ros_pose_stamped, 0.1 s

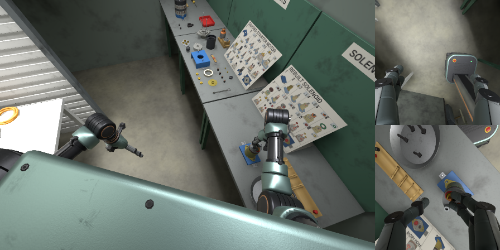R 484 -283 944, -9 -23 -97, 19 95 -24, 40, tips 0 -25 146, 12 34 147, -12 30 150. L 294 358 980, 0 0 -100, 0 -100 0, 126, tips 0 75 145, 12 -74 147, -12 -74 147. Base. Camera 118 16 1660, 49 12 -86, 25 -97 0
right_pose: {position: {x: 0.4845, y: -0.2828, z: 0.9439}, orientation: {x: -0.100, y: -0.987, z: 0.121, w: 0.033}}
right_gripper: {position: 0.0398}
right_thumb: {thumb_x: 0.0000, thumb_y: -0.0249, thumb_z: 0.1459}
right_index: {index_x: 0.0115, index_y: 0.0337, index_z: 0.1471}
right_middle: {middle_x: -0.0115, middle_y: 0.0304, middle_z: 0.1497}
left_pose: {position: {x: 0.2937, y: 0.3584, z: 0.9795}, orientation: {x: -1.000, y: -0.001, z: 0.000, w: 0.001}}
left_gripper: {position: 0.1261}
left_thumb: {thumb_x: 0.0000, thumb_y: 0.0751, thumb_z: 0.1454}
left_index: {index_x: 0.0115, index_y: -0.0741, index_z: 0.1465}
left_middle: {middle_x: -0.0115, middle_y: -0.0741, middle_z: 0.1465}
base: {forward: 0.0000, left: 0.0000, turn_left: 0.000}

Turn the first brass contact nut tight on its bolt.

right_pose: {position: {x: 0.4865, y: -0.2696, z: 0.9520}, orientation: {x: -0.104, y: -0.986, z: 0.122, w: 0.036}}
right_gripper: {position: 0.0396}
right_thumb: {thumb_x: 0.0000, thumb_y: -0.0249, thumb_z: 0.1461}
right_index: {index_x: 0.0115, index_y: 0.0317, index_z: 0.1471}
right_middle: {middle_x: -0.0115, middle_y: 0.0274, middle_z: 0.1487}
left_pose: {position: {x: 0.2934, y: 0.3592, z: 0.9793}, orientation: {x: -1.000, y: -0.001, z: -0.001, w: 0.001}}
base: {forward: -0.0001, left: 0.0000, turn_left: 0.000}
